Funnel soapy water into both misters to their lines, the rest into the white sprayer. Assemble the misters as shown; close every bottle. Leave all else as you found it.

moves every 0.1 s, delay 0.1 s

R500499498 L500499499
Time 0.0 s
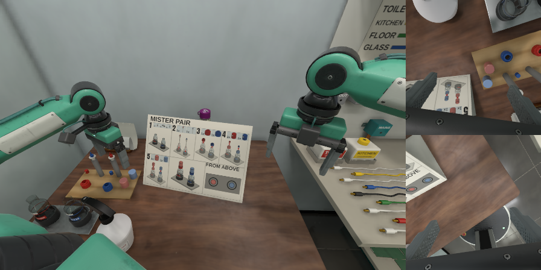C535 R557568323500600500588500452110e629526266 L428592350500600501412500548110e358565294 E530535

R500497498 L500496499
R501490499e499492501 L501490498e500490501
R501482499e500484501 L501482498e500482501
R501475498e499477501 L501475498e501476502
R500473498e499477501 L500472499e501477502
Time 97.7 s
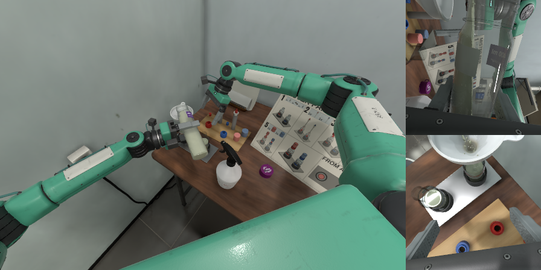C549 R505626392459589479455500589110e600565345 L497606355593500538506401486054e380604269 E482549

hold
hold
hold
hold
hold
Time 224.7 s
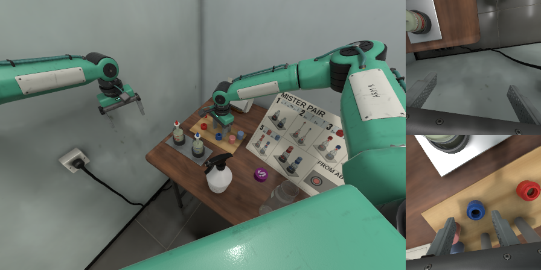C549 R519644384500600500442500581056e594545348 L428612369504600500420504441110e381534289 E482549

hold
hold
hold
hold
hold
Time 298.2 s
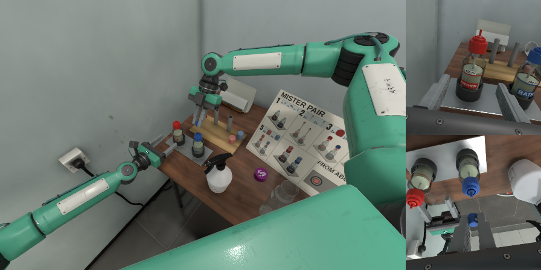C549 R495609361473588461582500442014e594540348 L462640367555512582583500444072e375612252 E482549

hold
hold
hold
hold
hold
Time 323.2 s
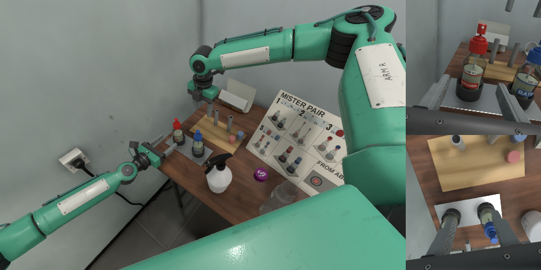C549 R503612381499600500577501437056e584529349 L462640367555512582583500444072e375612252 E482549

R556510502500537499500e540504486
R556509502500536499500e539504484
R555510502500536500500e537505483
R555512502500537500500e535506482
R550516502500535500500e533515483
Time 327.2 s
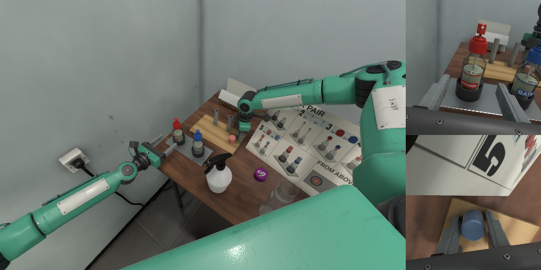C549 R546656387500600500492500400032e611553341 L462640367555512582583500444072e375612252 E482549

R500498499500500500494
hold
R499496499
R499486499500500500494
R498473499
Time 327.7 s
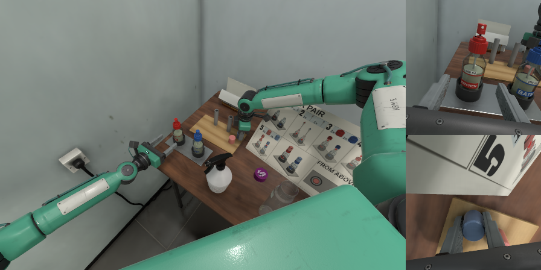C549 R546655386500600500492500400029e611552341 L462640367555512582583500444072e375612252 E482549

R496462497
R493457495500499500500
R481460491500497500504e496484502
R469466486500495500500e486483508
R462471483500494499500
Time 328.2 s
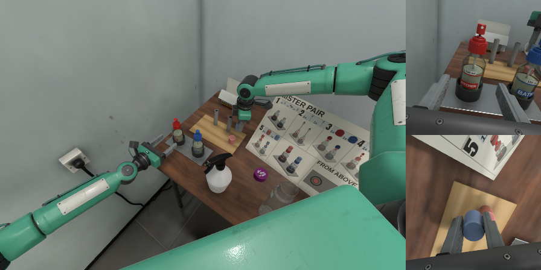C549 R540636384500600500494500400029e614546339 L462640367555512582583500444072e374612252 E482549

R460472481500493500500
R459472480500493500500
R459472480500493500500
R459472481500493500500e472486512
R459472482500493501500e471485511
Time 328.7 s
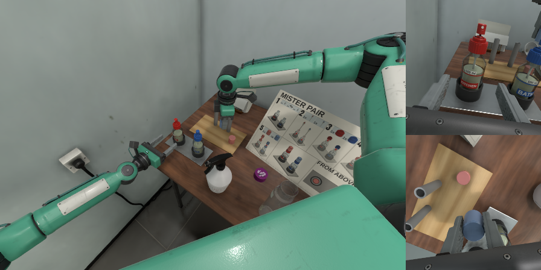C549 R520622374500600500507500400029e604539344 L462640367555512582583500444072e375612252 E482549

R459472481499493501500e471485510
R459472480499494500500
R459472481500494500500
R462474482500494500500
R476483488500496500500
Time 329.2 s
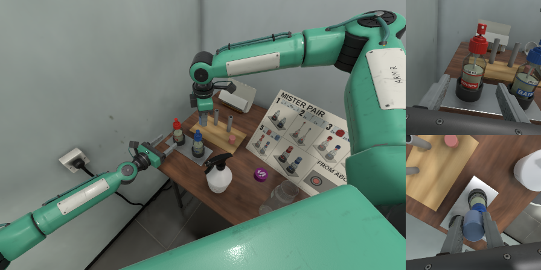C549 R499608364500600500519500402029e589531349 L462640367555512582583500444072e375612252 E482549

hold
hold
hold
hold
hold
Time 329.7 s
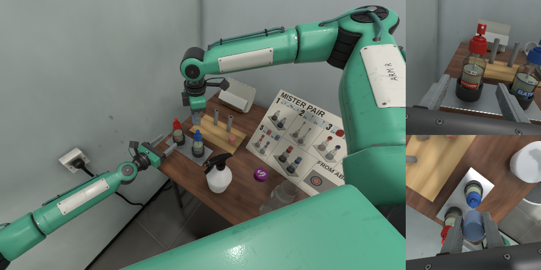C549 R495605362500600500521500402029e585529349 L462640367555512582583500444072e375612252 E482549

hold
R501500499
hold
hold
hold
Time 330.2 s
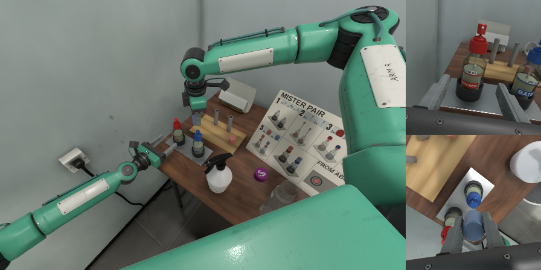C549 R495605362500600500521500402029e585529349 L462640367555512582583500444072e375612252 E482549

hold
hold
hold
hold
hold
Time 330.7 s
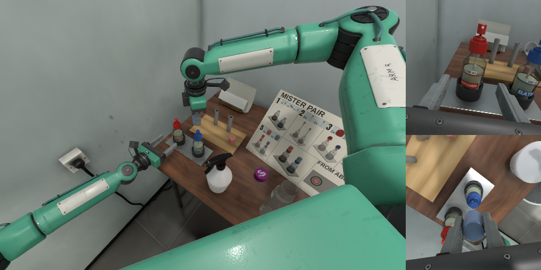C549 R495605362500600500521500402029e585529349 L462640367555512582583500444072e375612252 E482549

hold
hold
hold
hold
hold
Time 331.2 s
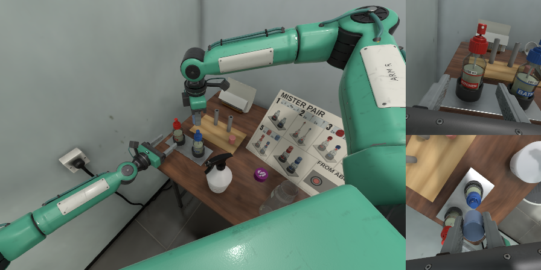C549 R495605362500600500521500402029e585529349 L462640367555512582583500444072e375612252 E482549

hold
hold
hold
hold
hold
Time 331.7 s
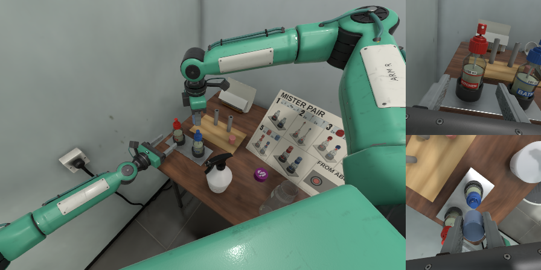C549 R495605362500600500521500402029e585529349 L462640367555512582583500444072e375612252 E482549

hold
hold
hold
R502514498
R503529498e498512503
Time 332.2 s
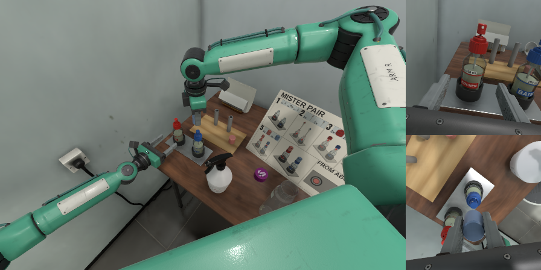C549 R495606362500600500521500402029e585529349 L462640367555512582583500444072e375612252 E482549

R502535498
R501529499
R501522499
R501516499
R500512499
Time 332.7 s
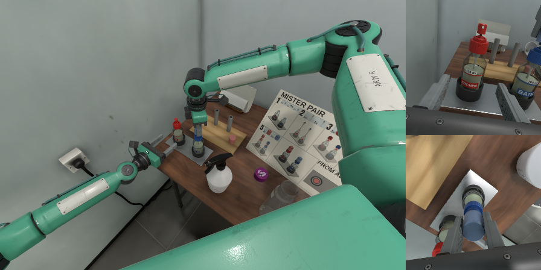C549 R496621362500600500521500402029e584536351 L462640367555512582583500444072e375612252 E482549

R500508499
R500503499500500500504
hold
R500499499
hold
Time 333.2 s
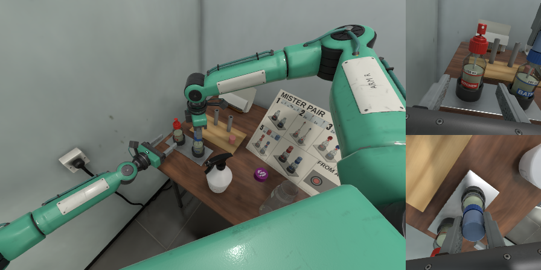C549 R496624362500600500521500402031e583538351 L462640367555512582583500444072e375612252 E482549

R500499499500500500504
hold
hold
hold
R500503499
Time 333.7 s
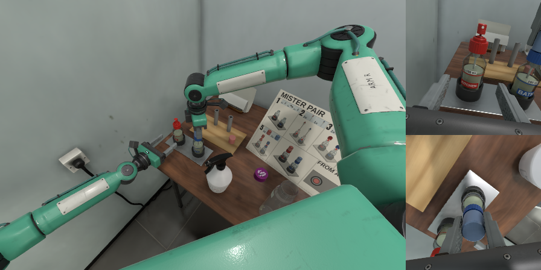C549 R496624362500600500521500402031e583538351 L462640367555512582583500444072e375612252 E482549

R500507499
R501510499
R501513499
R501515499500499500500
R501514499500499500504
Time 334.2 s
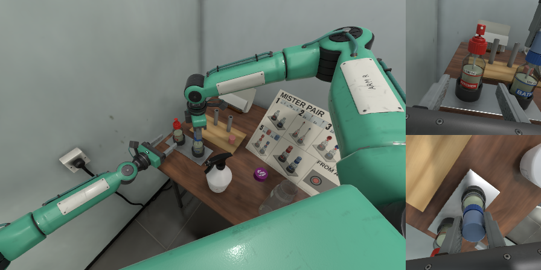C549 R496625363500600500521500402031e583539352 L462640367555512583583500444072e375612253 E482549

R502505499e497501501
R502500499e499497500 Le500499501
R501494499
R501489499
R501489499
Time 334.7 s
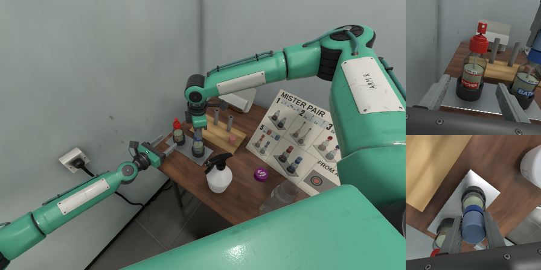C549 R496624362500600500522500402031e583538351 L462640367555512582583500444072e375612252 E482549

hold
hold
hold
hold
hold
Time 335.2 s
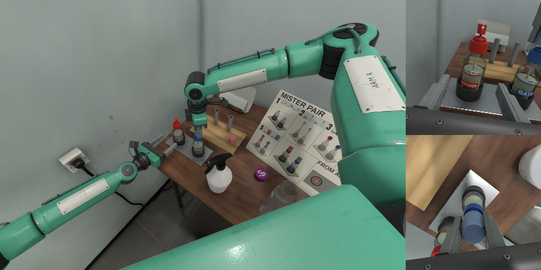C549 R496623362500600500522500402031e583537351 L462640367555512582583500444072e375611252 E482549

hold
hold
hold
hold
hold
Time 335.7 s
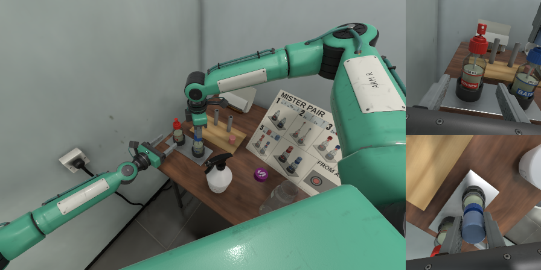C549 R496623362500600500522500402031e583537351 L462640367555512582583500444072e375611252 E482549

hold
hold
hold
hold
hold
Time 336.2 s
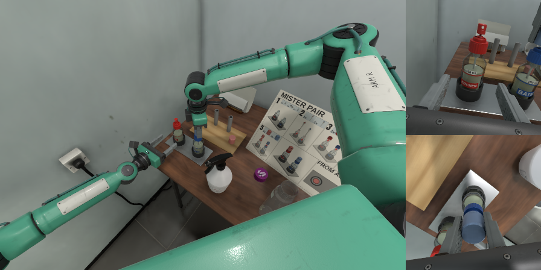C549 R496623362500600500522500402031e583537351 L462640367555512582583500444072e375611252 E482549

hold
hold
hold
hold
hold
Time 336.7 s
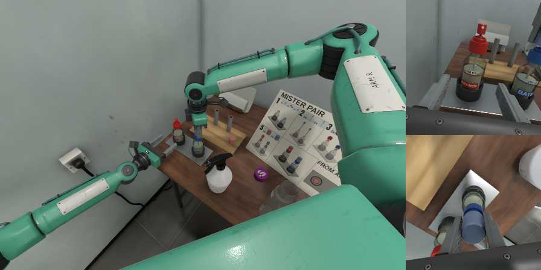C549 R496623362500600500522500402031e583537351 L462640367555512582583500444072e375611252 E482549

hold
hold
hold
hold
hold
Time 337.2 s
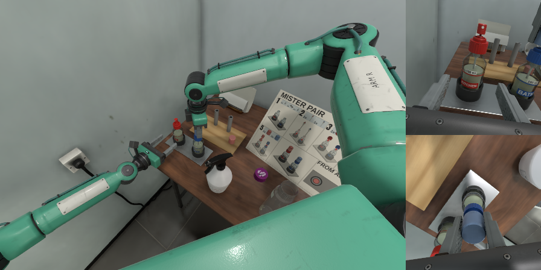C549 R496623362500600500522500402031e583537351 L462640367555512582583500444072e375611252 E482549

hold
hold
hold
hold
hold
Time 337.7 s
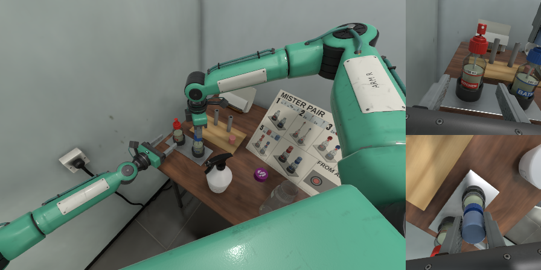C549 R496623362500600500522500402031e583537351 L462640367555512582583500444072e375611252 E482549

hold
hold
hold
hold
hold
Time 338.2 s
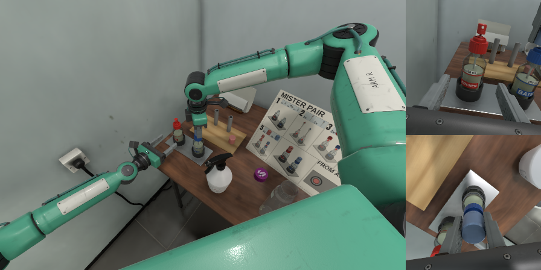C549 R496623362500600500522500402031e583537351 L462640367555512582583500444072e375611252 E482549

hold
hold
hold
hold
hold
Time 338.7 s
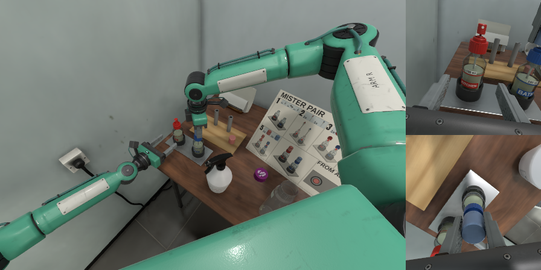C549 R496623362500600500522500402031e583537351 L462640367555512582583500444072e375611252 E482549

hold
hold
hold
hold
hold
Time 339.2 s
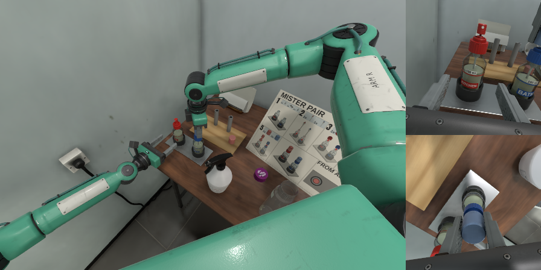C549 R496623362500600500522500402031e583537351 L462640367555512582583500444072e375611252 E482549

hold
hold
hold
hold
hold
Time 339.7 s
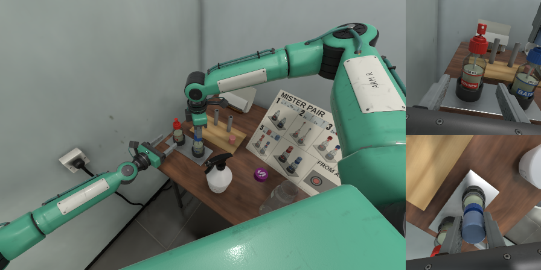C549 R496623362500600500522500402031e583537351 L462640367555512582583500444072e375611252 E482549

hold
hold
hold
hold
hold
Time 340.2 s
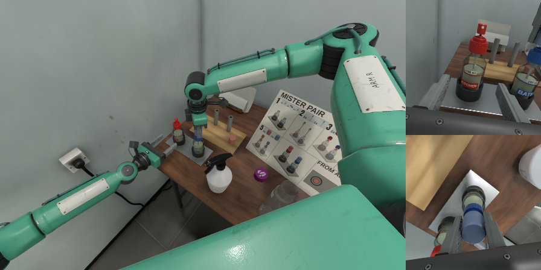C549 R496623362500600500522500402031e583537351 L462640367555512582583500444072e375611252 E482549

hold
hold
hold
hold
R500492499
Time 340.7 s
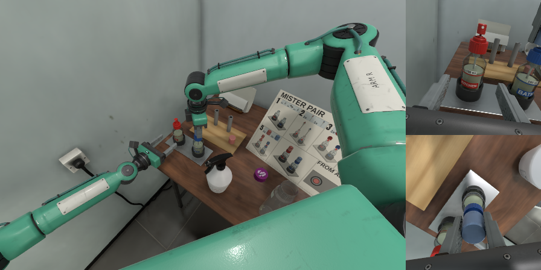C549 R496623362500600500522500402031e583537351 L462640367555512582583500444072e375611252 E482549

R500485499
R500480499
R500482498
R500489499
R500495499
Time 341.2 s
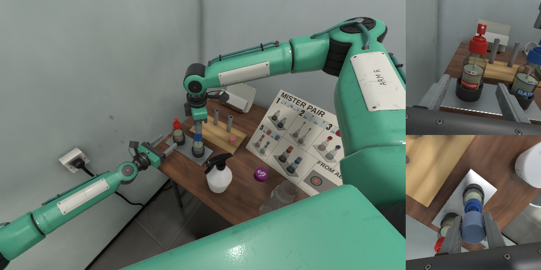C549 R496615362500600500522500402031e584534351 L462640367555512582583500444072e375611252 E482549

hold
hold
hold
hold
hold
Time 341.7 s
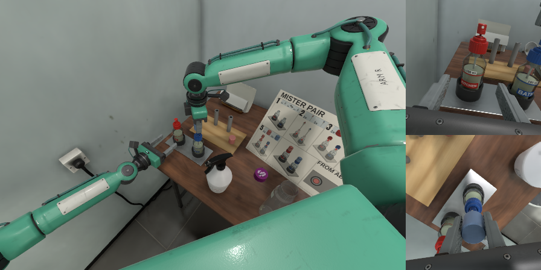C549 R496615362500600500522500402031e585534350 L462640367555512582583500444072e375611252 E482549

R500512499
R500523499e494509503
R500523499e494510503
R500514499
R500509499
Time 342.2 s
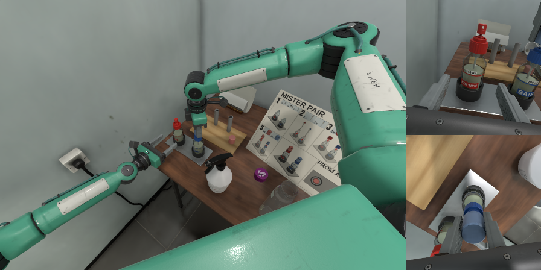C549 R496623362500600500522500402031e583536351 L462640367555512582583500444072e375611252 E482549

R500506499
R500504499
hold
hold
hold
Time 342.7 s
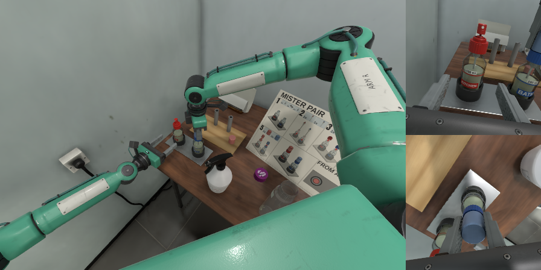C549 R496626362500600500522500402031e583538352 L462640367555512582583500444072e375611252 E482549

hold
R500499499500500500514
hold
hold
hold
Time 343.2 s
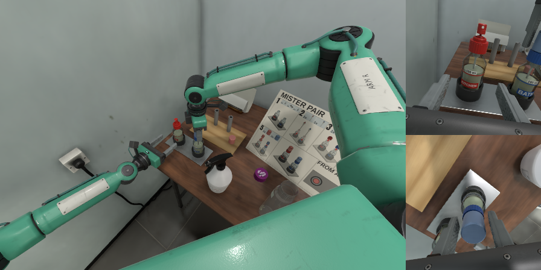C549 R496626362500600500522500402045e583539352 L462640367555512582583500444072e375611252 E482549

R501495499
R501485499
R501477499
R500474499
R500479499
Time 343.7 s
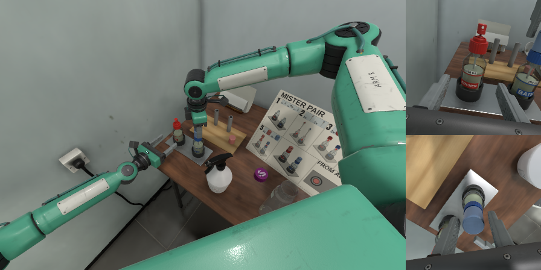C549 R496619362500600500522500402045e584536351 L462640367555512582583500444072e375611252 E482549

R500489499
hold
R501499499
R501499499500500500494
hold
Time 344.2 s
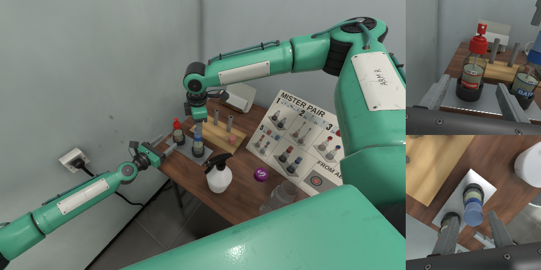C549 R496615362500600500522500402045e585534350 L462640367555512582583500444072e375612252 E482549

R500499499500500500494
hold
R500499499500500500494
hold
R500499499500500500494
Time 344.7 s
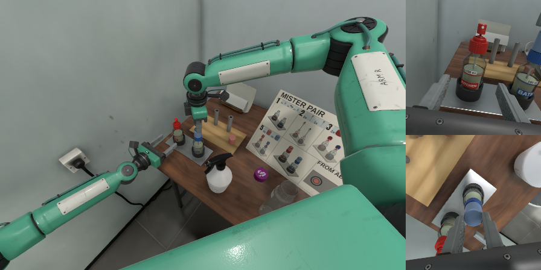C549 R496615362500600500522500402027e585534350 L462640367555512582583500444072e375611252 E482549

hold
R500500499500500500494
hold
R501499499
hold
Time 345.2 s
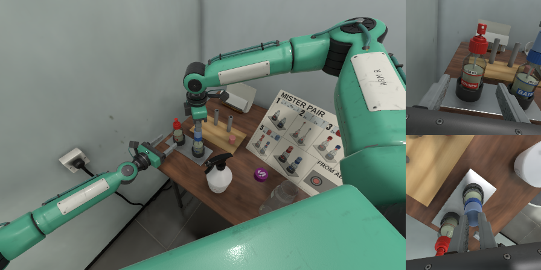C549 R496615362500600500522500402015e584534350 L462640367555512582583500444072e375611252 E482549

R500501499e498497500
R500506499e497501501
R500509499501500500497
R500511499
R501514499
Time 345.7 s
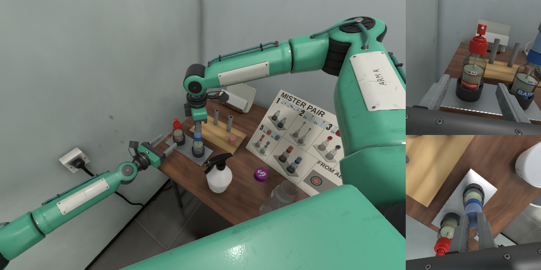C549 R496617362500600501522501402013e584534351 L462640367555512582583500444072e374611253 E482549

R501518499
R501520499
hold
R502518499
R501512499
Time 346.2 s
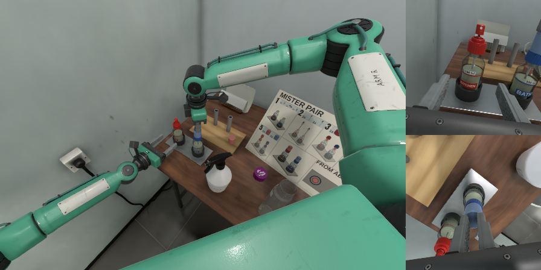C549 R495617363500600501522501402013e583535352 L462640368555512583583500444072e375612253 E482549

R501506499
R501500499
R501497499500500500532
R501497498
hold
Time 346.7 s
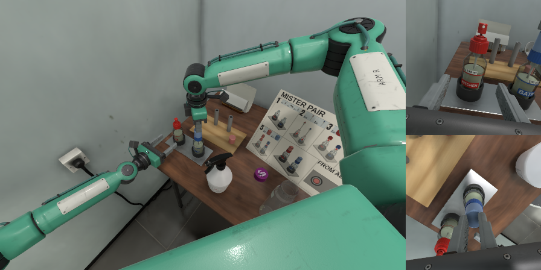C549 R496616362500600500522500402027e584534350 L462640367555512582583500444072e375611252 E482549

hold
R500502499
R500510499
R500517499e496506502
R500519499
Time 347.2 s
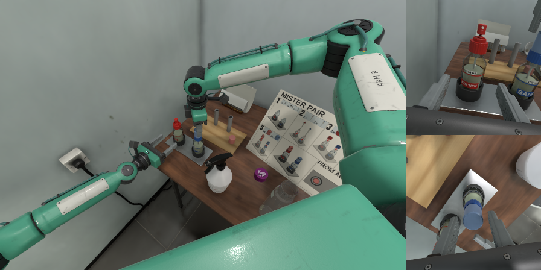C549 R496619362500600500522500402045e584535351 L462640367555512582583500444072e374611252 E482549

R500515499
R500508499
hold
hold
R501499499500500500494
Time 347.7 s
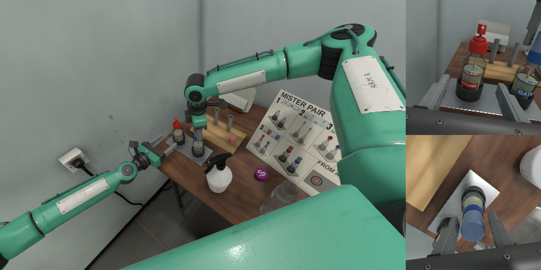C549 R496624362500600500522500402045e583537351 L462640367555512582583500444072e374611252 E482549

hold
R500499499500500500494
hold
R500499499500500500494
hold
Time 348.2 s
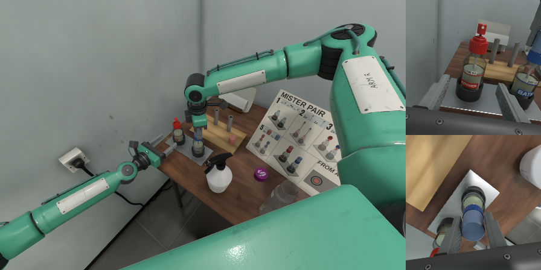C549 R496624362500600500522500402031e583537351 L462640367555512582583500444072e374611252 E482549

R500499499500500500494
hold
R500497499
R500494499
R500492499
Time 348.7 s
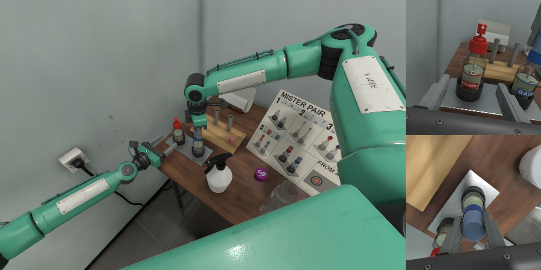C549 R496624362500600500522500402031e583537351 L462640367555512582583500444072e374611252 E482549

hold
R501497499
hold
hold
hold
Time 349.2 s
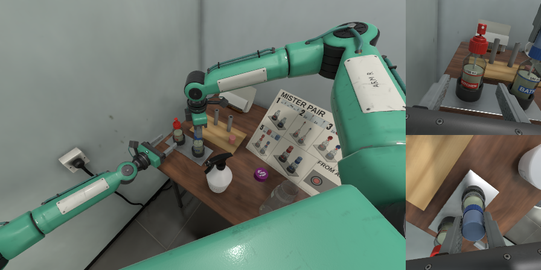C549 R496622362500600500522500402031e583537351 L462640367555512582583500444072e374611252 E482549

hold
hold
hold
hold
hold
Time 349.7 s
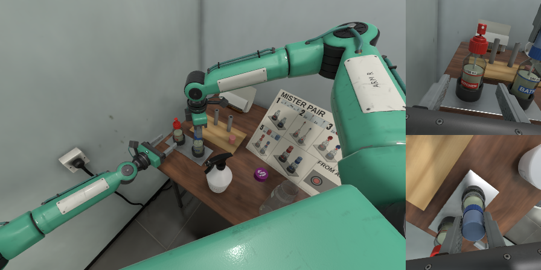C549 R496622362500600500522500402031e583537351 L462640367555512582583500444072e374611252 E482549

hold
hold
hold
hold
hold
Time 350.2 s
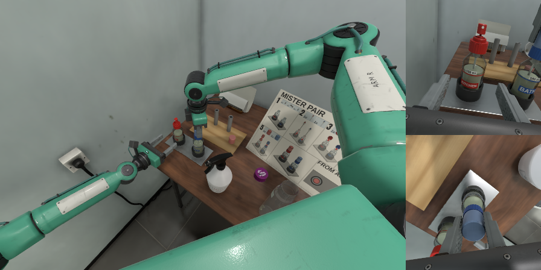C549 R496622362500600500522500402031e583537351 L462640367555512582583500444072e374611252 E482549

hold
hold
hold
hold
R500503499
